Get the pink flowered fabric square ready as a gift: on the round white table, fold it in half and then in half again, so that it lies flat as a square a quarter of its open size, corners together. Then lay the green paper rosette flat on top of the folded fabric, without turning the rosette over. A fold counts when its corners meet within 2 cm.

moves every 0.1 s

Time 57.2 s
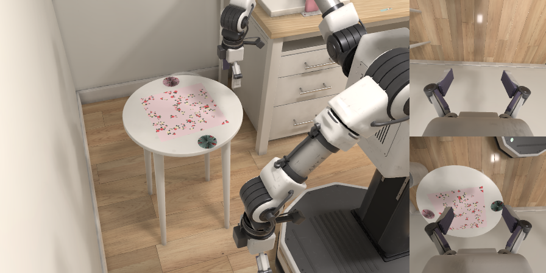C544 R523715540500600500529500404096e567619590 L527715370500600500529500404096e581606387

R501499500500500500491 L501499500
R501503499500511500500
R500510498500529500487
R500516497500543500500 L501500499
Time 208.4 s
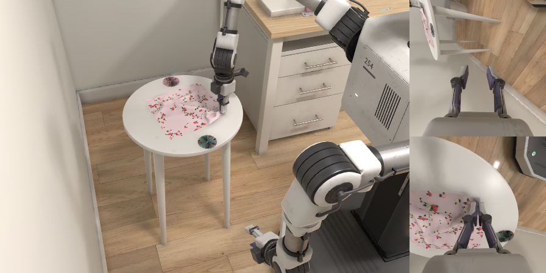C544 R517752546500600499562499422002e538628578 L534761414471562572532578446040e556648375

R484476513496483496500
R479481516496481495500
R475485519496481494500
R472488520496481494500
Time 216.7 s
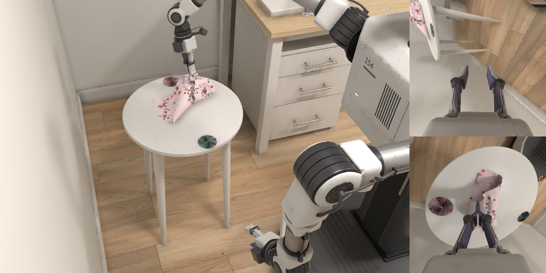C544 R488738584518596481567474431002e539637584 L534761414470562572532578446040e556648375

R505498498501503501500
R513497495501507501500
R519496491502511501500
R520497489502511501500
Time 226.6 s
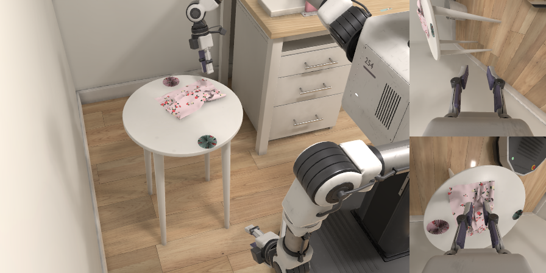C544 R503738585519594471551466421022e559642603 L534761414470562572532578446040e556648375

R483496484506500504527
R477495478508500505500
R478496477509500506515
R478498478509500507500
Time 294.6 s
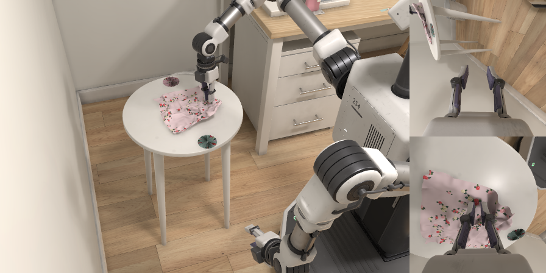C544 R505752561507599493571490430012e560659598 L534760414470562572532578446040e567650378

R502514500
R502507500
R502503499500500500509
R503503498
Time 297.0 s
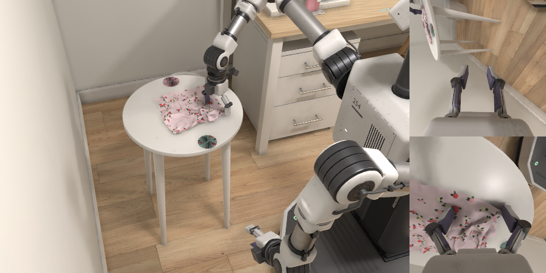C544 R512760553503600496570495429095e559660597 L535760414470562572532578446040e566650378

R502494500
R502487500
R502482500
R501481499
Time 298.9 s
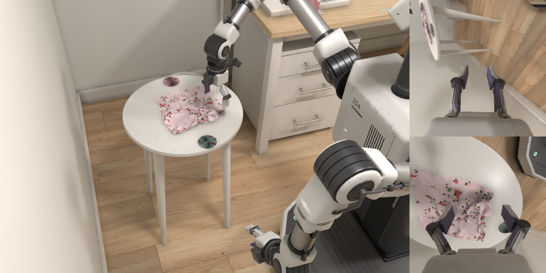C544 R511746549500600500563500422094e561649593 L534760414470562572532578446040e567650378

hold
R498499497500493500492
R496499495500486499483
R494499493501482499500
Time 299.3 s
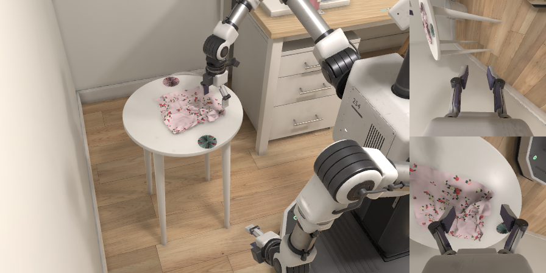C544 R510746548501600500570499428082e559646590 L534760414470562572532578446040e567650378

R494499492501481499487
R494499492500481499500
R494499493500481499492
R494499493500482499500
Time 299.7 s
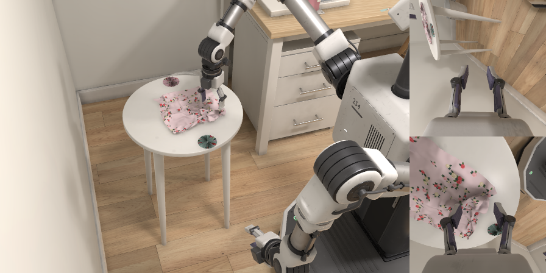C544 R507746545503600501586498449061e554641581 L534761414470562572532578446040e567649378

R494499493500482499492
R494499493499481498500
R495500493499481498492
R494500493499482499500
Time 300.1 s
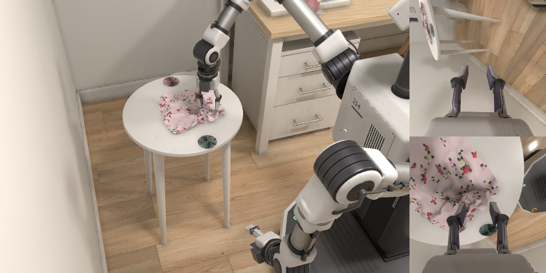C544 R505746543505600502595496469050e550638574 L534760414470562572532578446040e567649378

R494499492500481499492
R494499493500481499500
R494499493499481498492
R494500493499482498500
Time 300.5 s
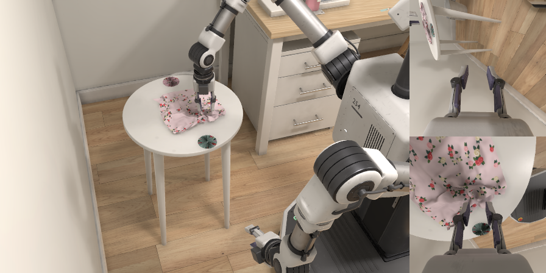C544 R502746540507600503600493498028e547636566 L534760414470562572532578446040e567649378

R494499493499482498492
R494499492499482499500
R494499492499482499493
R494500493499481498500
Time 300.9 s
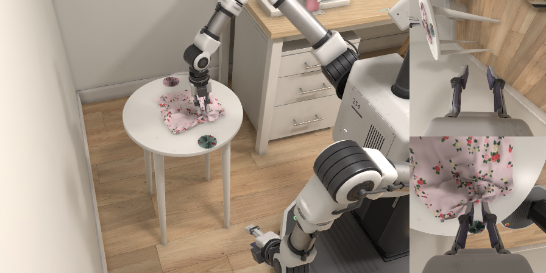C544 R499746537508600503597491523012e543635560 L534760414470562572532578446040e567649378

R495500494499482498500
R497499496499489499500
hold
hold
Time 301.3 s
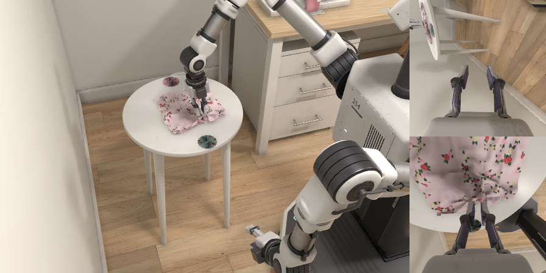C544 R497747535510599504592489539012e541635556 L534761414470562572532578446040e567649378

hold
R502502508499501503512
R504505515498502506521
R506510519497502507500
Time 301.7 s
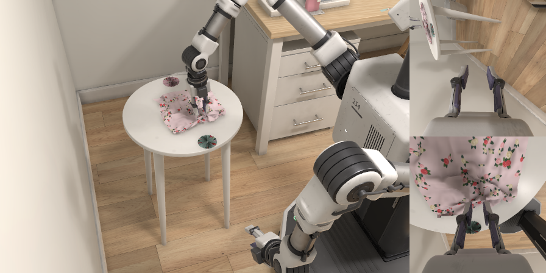C544 R497748538507600502592493537033e543637562 L534761414471562572532578446040e567649378

R505512516497502507500
R503516509
R502518503
R501517500
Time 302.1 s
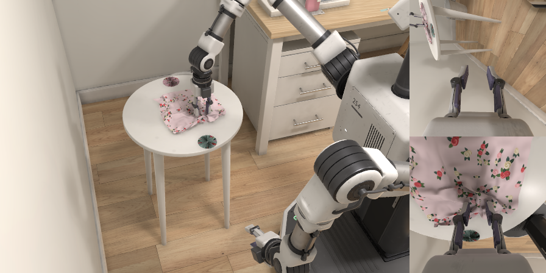C544 R499754542501600499593500536033e545642571 L534760414470562572532578446040e567649378

R501514500
R501507500
R502503500500500500507
hold
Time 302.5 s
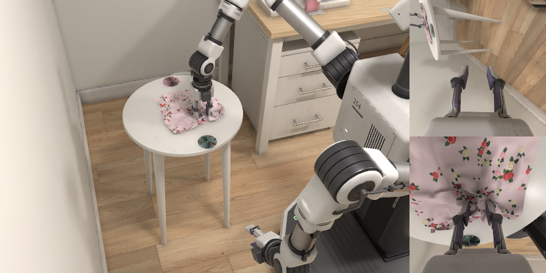C544 R499757542500600500593500536035e543643570 L535760414470562572531578446040e566649378

R501504500500500500500
hold
R501503500500500500507
hold
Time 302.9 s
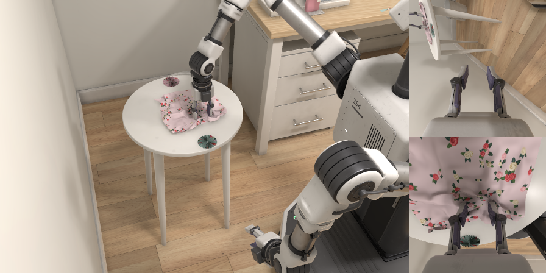C544 R498757543500600500593500536048e543644570 L535761414470562572531578446040e566650378

R502503500500500500506
hold
R502503500500500500507
hold
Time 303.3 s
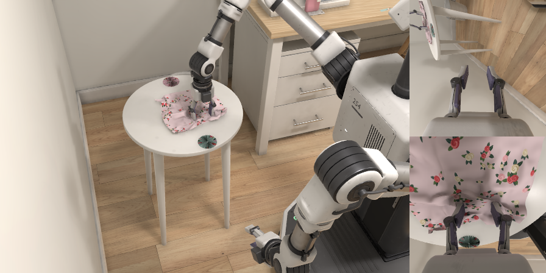C544 R499758543500600500593500536062e543644570 L534760414470562572532578446040e566650378

R501503500
R501503500500500500497
hold
R501503500500500500490
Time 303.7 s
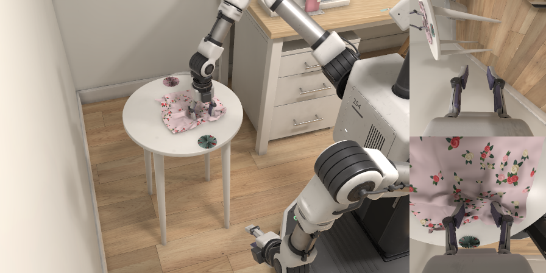C544 R499758543500600500593500536059e542644570 L535760414470562572531578446040e566650378

hold
R502504500500500500508
hold
hold
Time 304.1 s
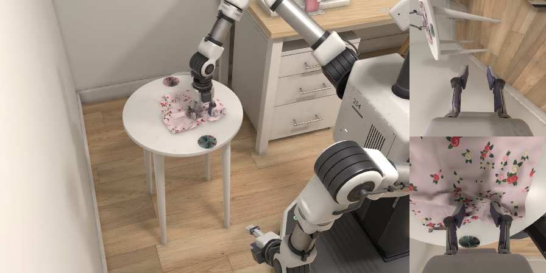C544 R499758543500600500593500536061e543644570 L534761414470562572532578446040e566650378

hold
hold
R501496500
R501490500
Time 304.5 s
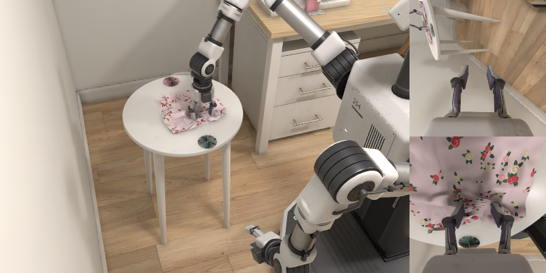C544 R499758543500600500593500536061e543644570 L535760414470562572531578446040e567650378

R501485500
R502483499
R502482499
R501481500
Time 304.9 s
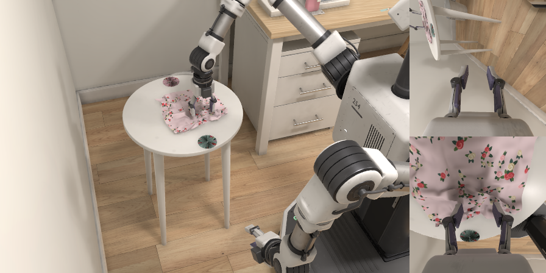C544 R499752542500600500593500536062e546641572 L534760414470562572531578446040e567649378

R501479500
R501479500
R501485499
hold
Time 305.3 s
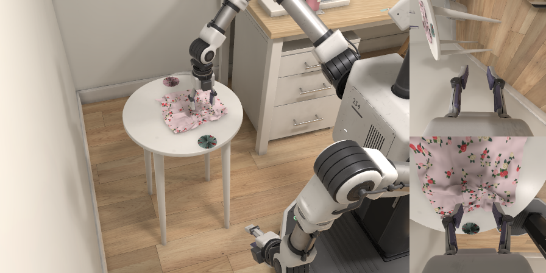C544 R499745542500600500593500536062e550638573 L534760414470562572531578446040e567649378

hold
hold
hold
R507500501500510500500
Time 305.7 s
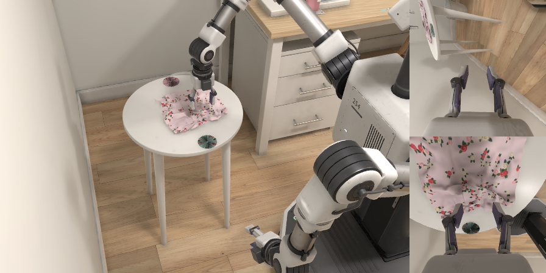C544 R499745542500600500593500536062e550638572 L534760414470562572532578446040e567649378

R512501502500520500500
R515502503500526500500
R515502503500527500500
R515502502500527500500
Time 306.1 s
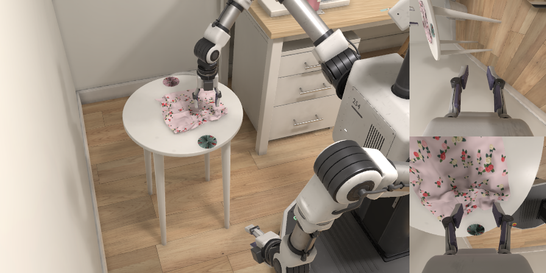C544 R503746544500600500600500506062e553639578 L534760414470562572532578446040e567649378

R515501502500527500500
R515501503500527500500
R516502503500527500500
R516502503500527499500
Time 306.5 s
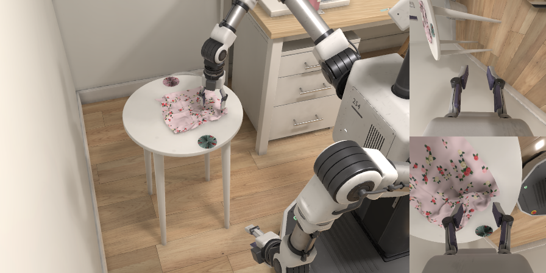C544 R509747545499600499595500469062e557643585 L534760414470562572532578446040e567649378

R515502502500526499500
R515502502500526500500
R515502502501526500500
R516502503501527500500
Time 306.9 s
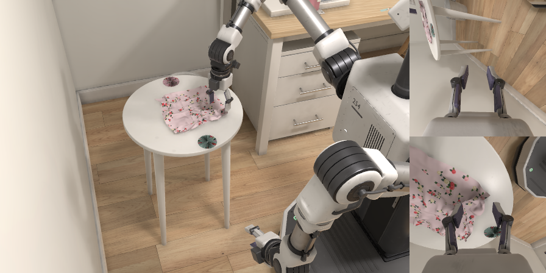C544 R514748545499600499581500441062e560648592 L534760414471562572532578446040e567650378

R515501503500527500503
R515502503500527499503
R514502502500525499500
R510501501500516500500
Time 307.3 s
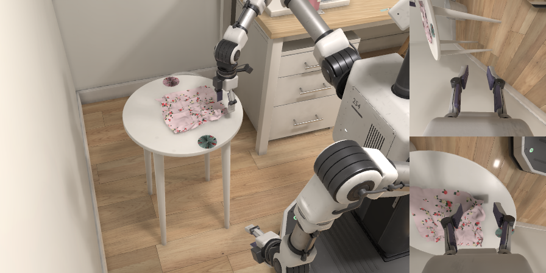C544 R520749547500600500550500414065e564655599 L534760414470562572532578446040e567650378

R505500500500507500500
hold
hold
hold
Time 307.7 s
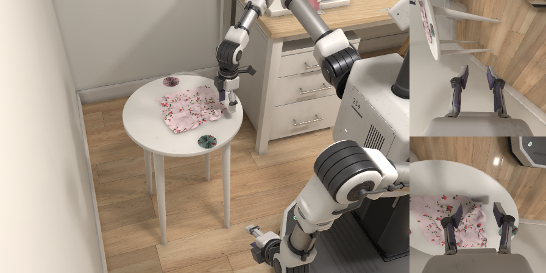C544 R521749547500600500545500411065e565657600 L534761414470562572532578446040e567650377

hold
hold
L501496499
Re496496498 L501493499e500495500
Re494492497 L501489500e499491500
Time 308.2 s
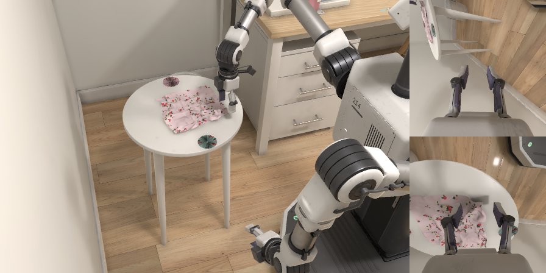C544 R521749547500600500545500411065e565657600 L534759414470562572532578446040e567648377

R502500500e491488496 L501486500e498488501
Re489485494 L501484500e498485500
Re488482493 L501481499e499483500
Re487480492 L501480499e499482500
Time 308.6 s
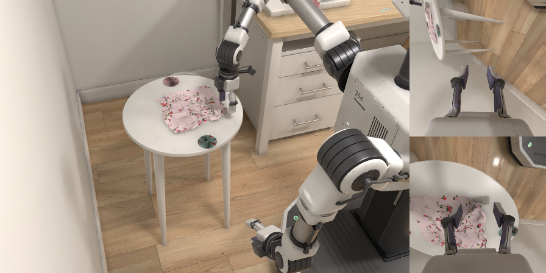C544 R521749547500600500545500411065e562651598 L534753414470562572532578446040e567642377

Re485479490 L501478500e499480500
Re484478489 L501477500e499479501
Re483478488 L501476500e499478501
Re483478487 L501477499e499478500
